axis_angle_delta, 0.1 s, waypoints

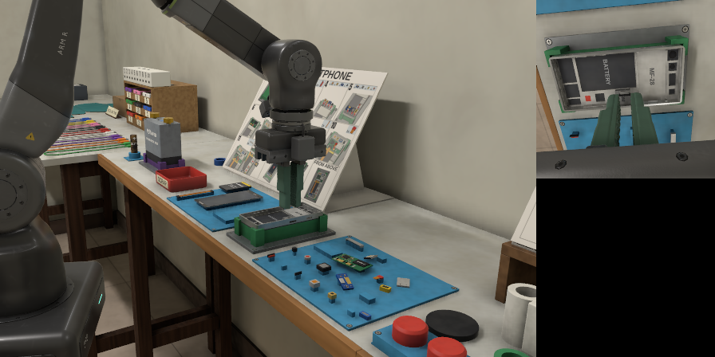R 497 43 64, 0 -1 -100, 92 39 -1, 10. Camera 340 -779 333, 14 95 -27, 99 -14 0

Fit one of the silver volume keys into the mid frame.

position: 0.9 3.9 -0.8; rotation: 0.52 -0.10 -0.85 0.6; gripper: 0.8
